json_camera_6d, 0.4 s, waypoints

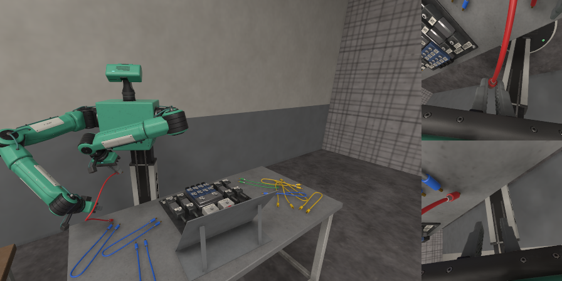R -577 340 995, 12 38 92, -99 -6 15, 28. L -461 152 978, 25 66 71, -96 9 25, 13. Base. Camera 706, 1 -96 -29
{"right": {"position": [-0.577, 0.340, 0.995], "rotation": [-0.115, 0.921, -0.372, -0.986, -0.061, 0.153], "gripper": 0.028}, "left": {"position": [-0.461, 0.152, 0.978], "rotation": [-0.106, 0.743, -0.661, -0.963, 0.088, 0.254], "gripper": 0.013}, "base": [0.000, 0.000, 0.000]}

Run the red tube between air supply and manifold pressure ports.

{"right": {"position": [-0.577, 0.340, 0.995], "rotation": [-0.115, 0.921, -0.372, -0.986, -0.061, 0.153], "gripper": 0.028}, "left": {"position": [-0.482, 0.080, 1.011], "rotation": [-0.072, 0.756, -0.651, -0.977, 0.078, 0.199], "gripper": 0.000}, "base": [0.000, 0.000, 0.000]}
